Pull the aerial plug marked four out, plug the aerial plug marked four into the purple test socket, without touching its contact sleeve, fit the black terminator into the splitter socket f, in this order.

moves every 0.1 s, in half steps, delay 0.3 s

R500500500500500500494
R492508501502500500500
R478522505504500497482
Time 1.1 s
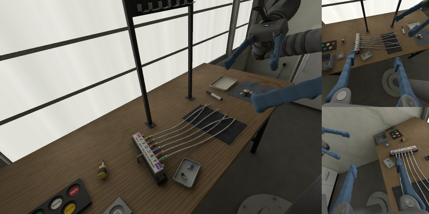C536 R563548361439550438440522577124e632569459 L556542310466570563593513535124e570549205

R455542510506502497500
R433560515509502495470
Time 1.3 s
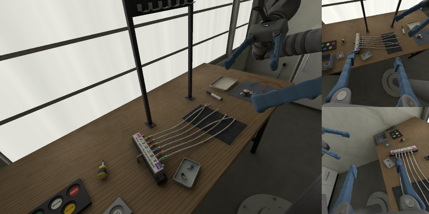C536 R563548361439550438440522577124e632569459 L556542310466570563593513535124e570549205

R420574519513502494500
R410582520513504492492
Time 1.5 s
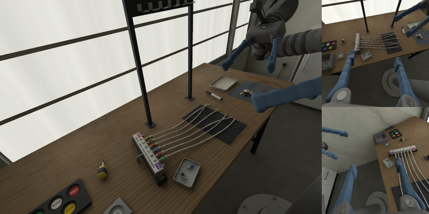C536 R561550362440551439440522577120e632570458 L556542310466570563593513535124e570549205

R408586520515504492500
R406588521515504492488
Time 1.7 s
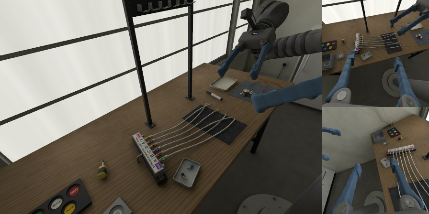C536 R554556363440554440441521578094e631571458 L556542310466570563593513536124e570549205

R406588523515504494500
R406588523515504494487
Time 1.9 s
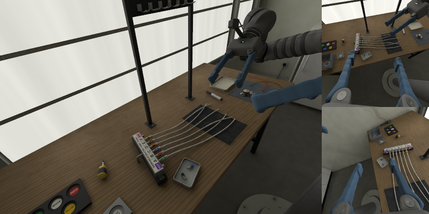C536 R546563365441557443442519579086e629572456 L556542310466570563593513536124e570549205

R406586523515504494500
R406586523515504494488
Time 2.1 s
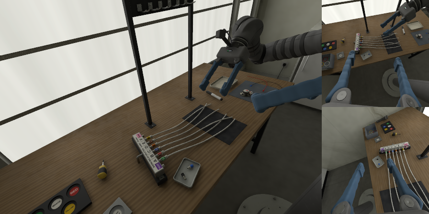C536 R538571367442562446443517580074e626573454 L556542310466570563593513536124e570549205

R406586521515506494500
R406586521515506494492
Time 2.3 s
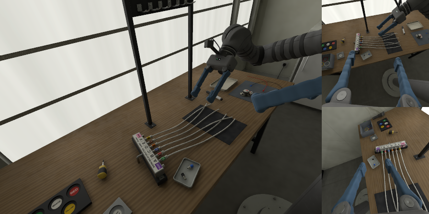C536 R529579369443565450444514582062e623574452 L556542310466570563593513536124e570549205

R406586521515504494500
R406584523515504494487e449508448
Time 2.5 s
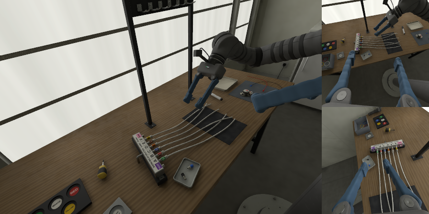C536 R521587371444569453445512583050e619575449 L556542310466570563593513536124e570549205

R406586523513504494500
R406586521515504494488
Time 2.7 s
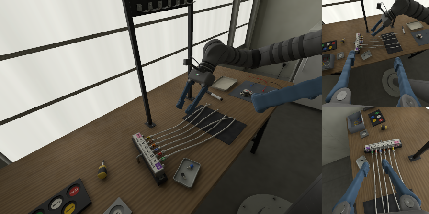C536 R512595373446572457446509584042e615575445 L556542310466570563593513536124e570549205

R408584522515504494500
R412578520515504494500
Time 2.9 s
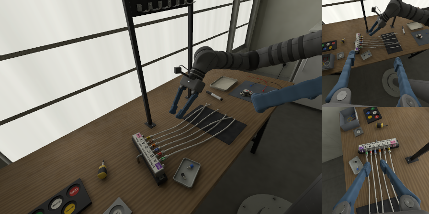C536 R504602375447575461447507584029e610576441 L556542310466570562593513536124e570549205

R428564518511504494500
R445548513510504497500
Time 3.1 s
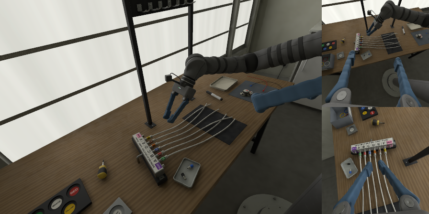C536 R496610377449578464448505585018e605576436 L556542310466570562592513536124e570549205

R467528508
hold
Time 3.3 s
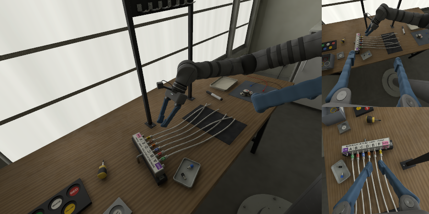C536 R488618378450581468448502586018e600575430 L556542310466570562592513536124e570549205

R494504501
hold
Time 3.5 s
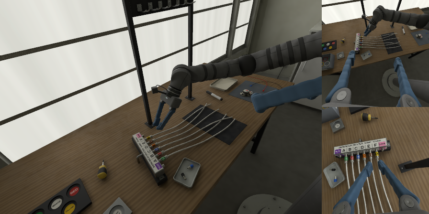C536 R484622380451582470449501586018e596574425 L556542310466570562593513536124e570549205

hold
R498502500
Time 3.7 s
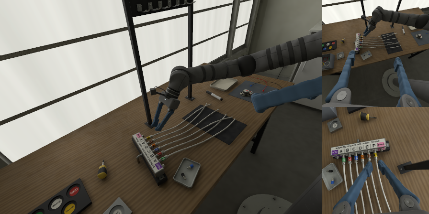C536 R483623380451582471449500586018e595574423 L556542310466570563593513535124e570549205

R494516499
R487534496
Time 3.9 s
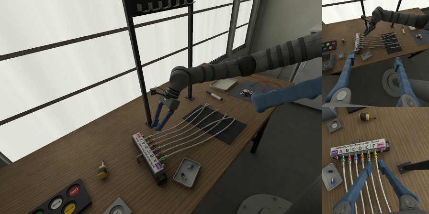C536 R482623380451582471450500586018e595574423 L556542310466570563593513535124e570549205

R483550494
R481556494
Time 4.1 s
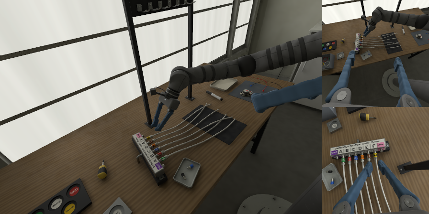C536 R482623380450582471450500586018e595574423 L556542310466570563593513535124e570549205

R477544491
R474528489
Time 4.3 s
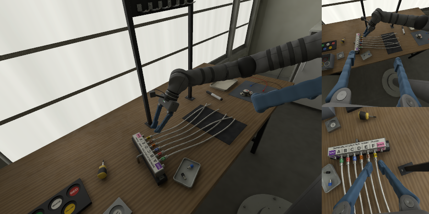C536 R481626379451582471450500586018e594575421 L556542310466570563593513536124e570549205

R472510486
R474504483
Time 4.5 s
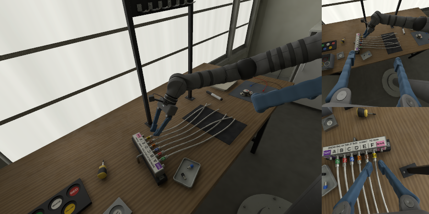C536 R479631379451582471450500586018e593576418 L556542310466570563593513536124e570549205

R474500483
R476500485500502500482
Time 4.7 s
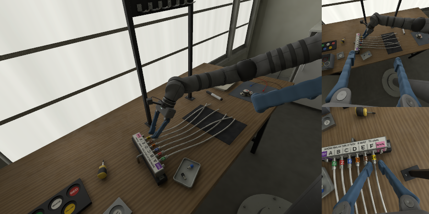C536 R477634378451582471449500586018e591576414 L556542310466570563593513536124e570549205

R484500486
hold
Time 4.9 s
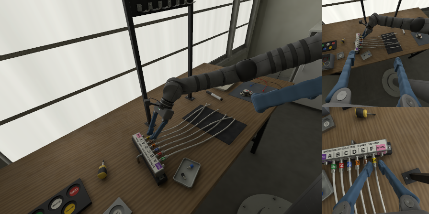C536 R474634377451582471450500586018e589574411 L556542310466570563593513536124e570549205

R495500491
hold
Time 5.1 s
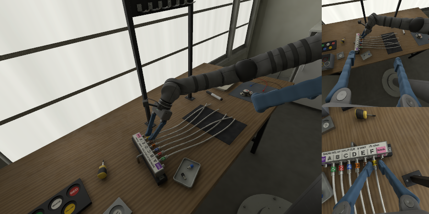C536 R473634376451582471450501586018e587573408 L556542310466570563593513535124e570549205

R496498497500500502500
hold
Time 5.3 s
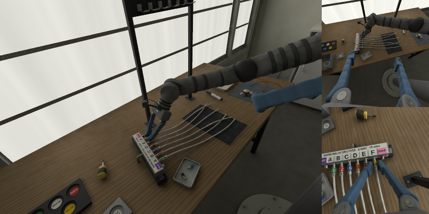C536 R473634375451582471450501586013e586572406 L556542310466570563593513535124e570549205

hold
hold
hold
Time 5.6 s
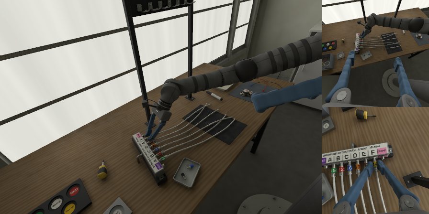C536 R473634375451582471450500587012e587572407 L556542310466570563593513535124e570549205

R502500500
R509500505
R515500508
R522500511
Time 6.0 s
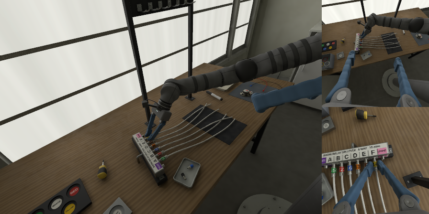C536 R473634375451582471450500586012e587572407 L556542310466570563593513536124e570549205

R528500516
R535502518
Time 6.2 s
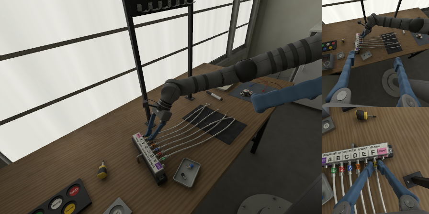C536 R473634375450582471450500586012e587573407 L555542310466570563593513536124e570549205

R530502516
L500500500
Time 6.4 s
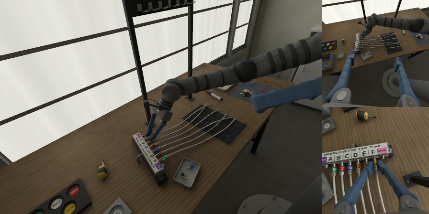C536 R473633375449581471450499586012e588574409 L555542310466570563593513536124e570549205

R502500502
hold
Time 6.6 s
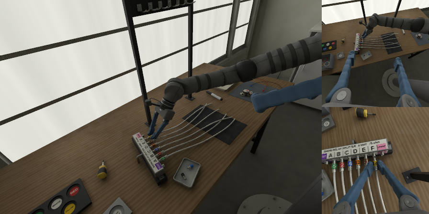C536 R476634377450582471450500587012e590575412 L556542310466570563593513535124e570549205

hold
R504480501
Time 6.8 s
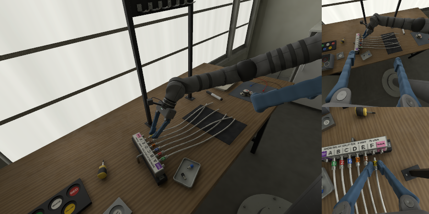C536 R478634378450582471450500587012e592576415 L555542310466570563593513535124e570549205

R508458499502500502500e507496519
R522438483506500503500
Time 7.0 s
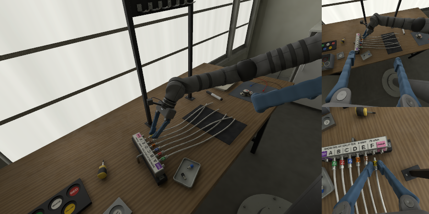C536 R478634378450582471450500586012e591576414 L556542310466570563593513535124e570549205

R537434457509500505500
R553452424511500507500
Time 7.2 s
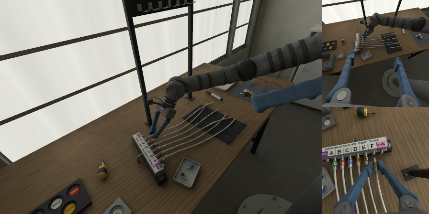C536 R478632378450582471450500587012e592576415 L555542310466570563593513535124e570549205

R562476401513500506500e505486520
R566496386513500506500e492470513
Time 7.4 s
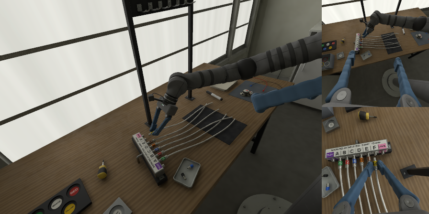C536 R480626376449582473450497587012e592575417 L555542310466570563593513535124e570549205

R566500386513500506500e478452505
R565508395511498507500e471448492
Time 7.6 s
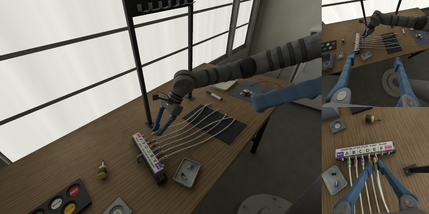C536 R485622369447581476450493586012e594575420 L556542310466570563593513535124e570549205

R556518406511498505500e467446480
R538538434508500503500e473464475
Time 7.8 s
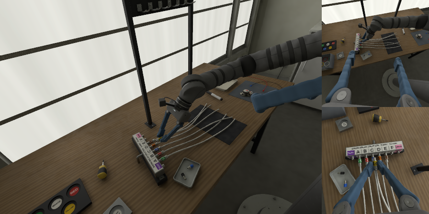C536 R489621361445581479451489586012e594573422 L555542310466570563593513535124e570549205

R519554463506500503500e484492474
R504558481504500501500e491504477
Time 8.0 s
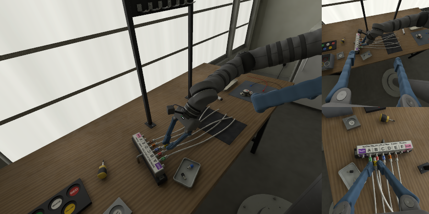C536 R496622349443580483451483585012e591569421 L556542310466570563593513535124e570549205

R494548489504500501500e491502479
R487528490e489498477
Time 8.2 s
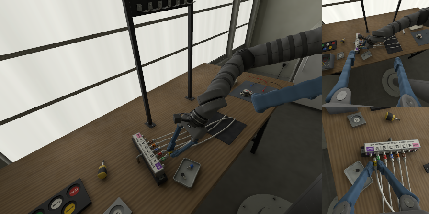C536 R499626343442580485451480585012e588565419 L556542310466570563593513535124e570549205

R483512490e491498481
R487504494e494498487
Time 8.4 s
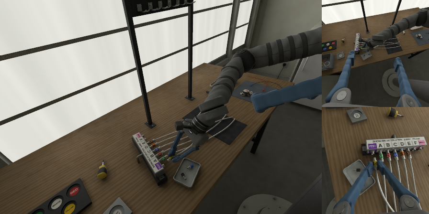C536 R500631342442580486451479585012e588565417 L556542310466570563593513535124e570549205

hold
hold
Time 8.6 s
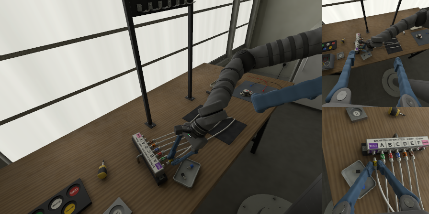C536 R498634341441580487451478585012e587565415 L555542310466570563593513536124e570549205

hold
R496500497
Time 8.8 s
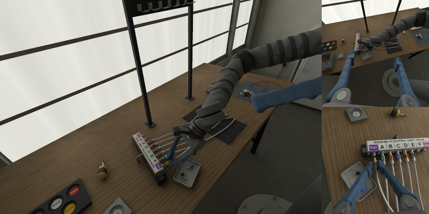C536 R497634340441580487451478585012e586565413 L555542310466570563593513536124e570549205

R489500493
R487498492
R487498494
